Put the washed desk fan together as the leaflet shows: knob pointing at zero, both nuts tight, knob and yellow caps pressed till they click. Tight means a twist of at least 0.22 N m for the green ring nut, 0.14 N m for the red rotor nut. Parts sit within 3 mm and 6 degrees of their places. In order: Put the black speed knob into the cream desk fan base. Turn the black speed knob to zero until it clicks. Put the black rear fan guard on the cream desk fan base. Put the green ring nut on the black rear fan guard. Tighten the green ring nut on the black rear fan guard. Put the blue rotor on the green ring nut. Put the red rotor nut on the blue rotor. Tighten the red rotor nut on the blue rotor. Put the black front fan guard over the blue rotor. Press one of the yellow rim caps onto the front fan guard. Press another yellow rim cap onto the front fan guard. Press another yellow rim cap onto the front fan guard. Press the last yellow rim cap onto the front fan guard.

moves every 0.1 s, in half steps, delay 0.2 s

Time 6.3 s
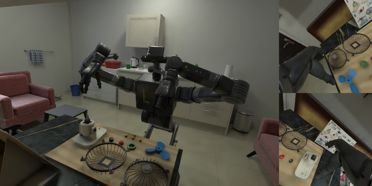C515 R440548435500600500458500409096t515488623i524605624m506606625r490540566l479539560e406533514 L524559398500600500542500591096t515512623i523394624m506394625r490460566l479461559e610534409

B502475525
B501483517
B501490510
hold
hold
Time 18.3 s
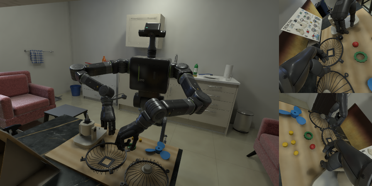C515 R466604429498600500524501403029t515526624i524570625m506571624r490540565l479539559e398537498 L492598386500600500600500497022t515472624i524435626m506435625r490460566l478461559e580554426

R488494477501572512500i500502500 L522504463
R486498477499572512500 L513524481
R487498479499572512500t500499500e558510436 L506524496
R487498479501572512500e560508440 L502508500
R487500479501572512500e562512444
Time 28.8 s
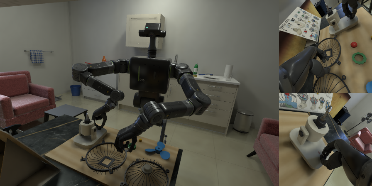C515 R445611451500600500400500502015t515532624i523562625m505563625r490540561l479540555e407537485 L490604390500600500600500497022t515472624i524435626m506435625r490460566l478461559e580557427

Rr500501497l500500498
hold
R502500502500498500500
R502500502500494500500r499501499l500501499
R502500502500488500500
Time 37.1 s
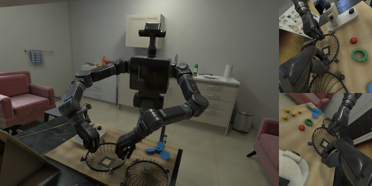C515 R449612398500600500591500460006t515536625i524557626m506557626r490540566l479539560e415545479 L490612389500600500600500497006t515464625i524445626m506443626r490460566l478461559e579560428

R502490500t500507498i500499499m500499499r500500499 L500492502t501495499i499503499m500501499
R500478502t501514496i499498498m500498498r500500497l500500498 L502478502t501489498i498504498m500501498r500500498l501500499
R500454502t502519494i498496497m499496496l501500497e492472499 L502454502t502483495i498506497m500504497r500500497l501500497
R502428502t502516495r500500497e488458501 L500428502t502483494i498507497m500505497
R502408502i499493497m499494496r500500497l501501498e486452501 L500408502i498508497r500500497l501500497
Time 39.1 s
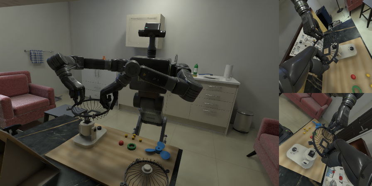C515 R423564427500600500591500459001t515537624i523553625m507553624r490543556l478542551e393522508 L465564418500600500600500498000t515462624i523448626m506448624r490458556l478459551e565538422

R472530538e491512539 L470530538
R489542519 L487542519
R500550506 L498550506
R504542500 L502540500
R504528502 L502526500
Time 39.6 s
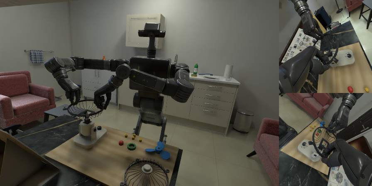C515 R414571437500600500591500459001t515537624i523553625m507553624r490543556l478542551e389524520 L456571428500600500600500497000t515462624i523448626m506448624r490458556l478459551e556541424

hold
hold
hold
hold
R504506500494500500500 L502504502494500502500
R504512502488500503500 L502510502488500503500e504496500
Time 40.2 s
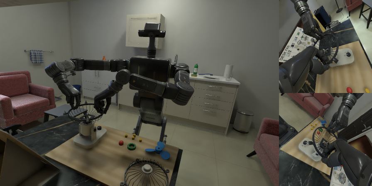C515 R414576437500600500591500459001t515537624i523553625m507553624r490543556l478542551e389526521 L456576428500600500600500497000t515463624i523448626m506448624r490458556l478459551e557544425

R504514504486500503500 L502512504486500503500
R504512504488500501500 L502510502490500503500
R504516502494500500500t502516494i499495498m499495498 L502514502494500500500
R504516500 L502516500
R504516498 L502514500
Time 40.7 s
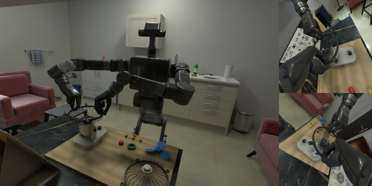C515 R414579438499600492591498459001t514537624i523553625m507553624r490543556l478542551e388527524 L456578428498600493600502497000t515463624i523448626m506448624r490458556l478459551e558544425

R506512500 L504512498
R506506502
hold
Lt501484495i499506498m499504499r500499500
R504498500
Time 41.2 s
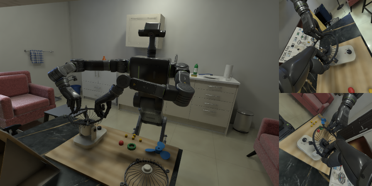C515 R414582437499600492591498459001t514537624i523553625m506553625r490543556l478542551e388528524 L456582428499600491600501498000t515463624i523448626m506448624r490458556l478459551e558546425

hold
L502498500
hold
R504500500
L502500502
R504502500
R504504500 L502504500
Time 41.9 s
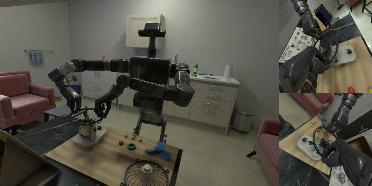C515 R414582437499600492591498459001t514538624i523553625m506553625r490543556l478542551e388528524 L456582428498600491600501498000t514462625i524448626m505448625r490457556l478459551e558546425

R504504500
hold
hold
R504500500500498500500t501508498i500498499m500497499 L502500500500498502500t501492498i499503499m500502499
R504500500500496500500t499500500i500499500m500499500 Lt499500500i500501500m500501500
Rt500499500i500501500m500501500 L502498500500496500500t500501500i500499500m500499500
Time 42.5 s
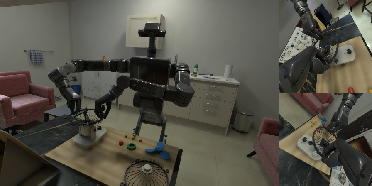C515 R414583437499600492591498459001t514538624i523553625m506553625r490543556l478542551e388529524 L456583428498600491600501497000t514463625i524448626m505448625r490457556l478459551e558547425

R504498500500496500500t500499500i500502500m500502500 Lt500501500i500498500m500498500
R502496502t500499500i500503500m500503500 L502496498t500501500i500495501m500497500
R502488502t500498499i500503500m500504500 L504488498t500502499i500496500m500496500
R502472502t501493499i500509500m500509500r500499504l500499503 L504470500t501507499i500487500m500491500r500500503l500500502
R502458502 L504458502t501507499i500488500m500491500r500501504l500501503
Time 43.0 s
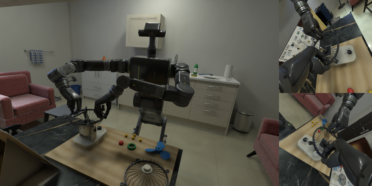C515 R414583437499600492593498462006t514534625i523555625m506555625r490543556l478542551e389529523 L456583428498600491600502500005t514466625i524446626m505446625r490457556l478459551e558547426

R502468502t501497500r500498507l501498506 L502468502t501504499i500493499r500503505l501502506
R502486502l500499503 L502486502t501500500m501497500r500502505
Rr500501503l500500503 Lt500499500i500502499r500500504l500500503
Rr500500502l500500502 Lr500499503l500500502
Rr500500502 Lr500500502l500500502
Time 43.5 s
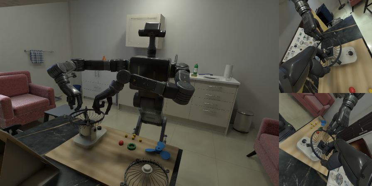C515 R414577437499600491593498462020t515529624i523564625m506564625r490541562l478540556e388527524 L456577428498600491600502500021t515472624i524435625m506436625r490460562l479460556e557544425

Rr500499503 Lr500500502
Rr500500501l501500501
R504496502r500499501 L504498502r500500501
hold
R504496500l500499501
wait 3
Rt500494500i501506500m500506500 L504482506500498500500t500496500i500504500m500504500
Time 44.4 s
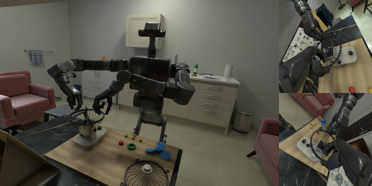C515 R415577437499600492593498462020t515529624i523564625m506564625r490540566l478539560e388527524 L456577428498600491600502500020t515471624i524436625m506436625r490459566l478460559e558544425

Rt500488500i501512500m500512500 L509466511500496500500
Rt500484500i500516500m500516500 L514452527500490502500t500496500i500505500m500504500
R504496502t500486500i500514500m500514500 L519454543502486502500t500496500i500505500m500504500
R510490501 L526470560504480500500t500496500i500505500m500504500
R518482499500502500500 L531490570504476500500t500496500i500505500m500504500
R534466494500506500500 L533510576504474500500t500496500i500505500m500504500e500504500
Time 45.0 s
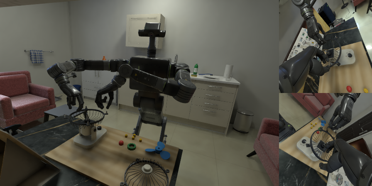C515 R415577437499600492593498462050t515514624i524580625m506580625r490540566l478539560e388527524 L458569433498600492600502506011t515466624i524441625m506440625r490459566l478460559e558540424

R549450489500508500500 L535526578504474500500t500496500i500505500m500504500
R565436484502508500500e505472478 L535546578504474500500t500496500m500504500
R575432481502510500500 L535562580504474500500t500496500m500504500
R579444483502510500500 L533574580504474500500t500499500i499502500m500501500
R579460483502510500500 L533580580504472502500t501494498i499504499m500502499r500500499
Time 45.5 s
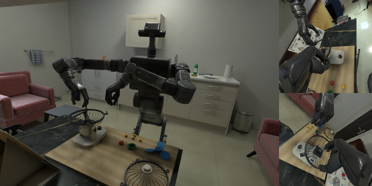C515 R424568435499600492591498458058t515510624i524583625m506583625r490540566l478539560e389524521 L466573451499600495596502528000t515460624i524449626m506447625r490459566l478460559e559543424

R579478483502512498500 L533582580504472502500t501489496i498506498m499505498r500500497l501500498
R579494483502512498500 L533578576504474500500t501486495i498507497m499507497
R581514483502510498500e513490461 L531572568502478500500t501495498i499503498m500502499r500500497l501499497e474556534
R581530481502510500500 L526562558502480500500t501498499i500502499r500500497e478548532
R579548481502512500500 L519542541502486500500l500500498
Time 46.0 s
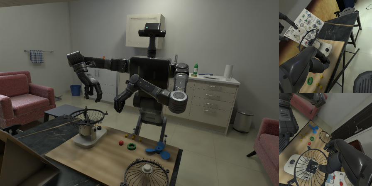C515 R443560430499600495586498449058t515510624i524583625m506583625r490540566l478539560e391520513 L474593471499600499587501550000t515457624i523450625m506450625r490459564l479460558e554559431

R581564483502512500500 L514526527502492500500r500499498l500500498
R579574483502510498500 L507510514i499502499
R579578483500510498500 L504504506m500501500
R579578483500510500500
R581576483502512500500e538520439
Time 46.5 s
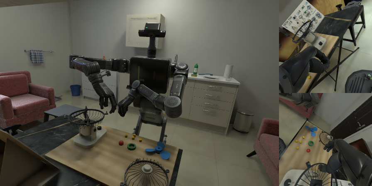C515 R463573425499600497581499441058t515510624i524583625m506583625r490540566l478539560e396521500 L478604481499600500581501559000t515458624i524450625m506449624r490459560l479460554e551568437

R579576481502512500500e544522437 Ll500500501
R579578483500512500500e548532439
R575578483500510498500e548542445
R569576483500510498500
R557568488500508500500
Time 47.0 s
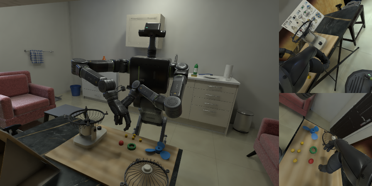C515 R483593420499600499575500433058t515510624i524583625m506583625r490540566l478539560e407527484 L478604481499600500581500559000t515458624i524450625m507449625r490459560l478460555e551568437

R544556493500506500500
R526538494500504500500
R512524497
R504510500
hold
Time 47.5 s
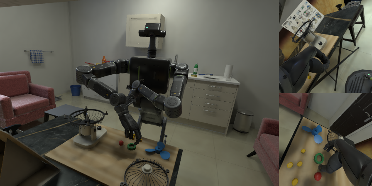C515 R496610417500600500570500429058t515510624i524583625m506583625r490540566l478539560e417538476 L478604481499600500581501559000t515458624i524450625m507449625r490458560l478460555e551568437

hold
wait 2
L500500500
R500498500
hold
hold
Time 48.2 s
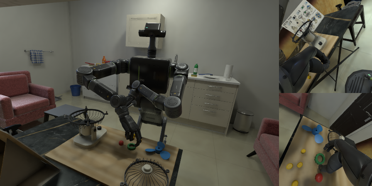C515 R497611417500600500570500429058t515510624i524583625m506583625r490540566l478539560e417539475 L478604481499600500581501559000t515458624i524450625m507449625r490458560l478460555e551568437

hold
R500516502
R500534504
R502538506
R502526504
R502512502
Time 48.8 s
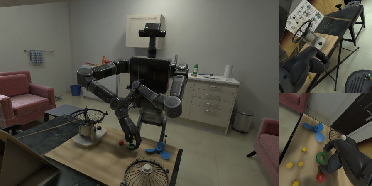C515 R496616417500600500570500429058t515510624i524583625m506583625r490540566l478539560e417541475 L478604481499600500581501559000t515458624i524450625m507449625r490458560l478460555e551568437

hold
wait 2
R500498500t500506500i500495500m500495500
hold
Rt500506500i500495500m500495500
Rt500504500i500495500m500495500
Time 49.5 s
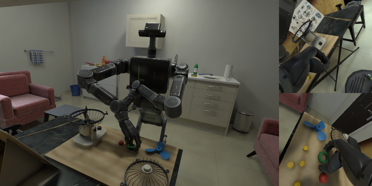C515 R496618418500600500570500429056t515511624i524582625m506583625r490540566l478539560e418544476 L478604481499600500581501559000t515458624i524450625m507449625r490458560l478460555e551568437

Rt500504500i500495500m500495500
Ri500495500m500495500
Rt500501500i499500500m500499500
Rt500507499i499498500m500498499r500501499l501500499
Rt501512498i499496499m500496498r500500497l501500497
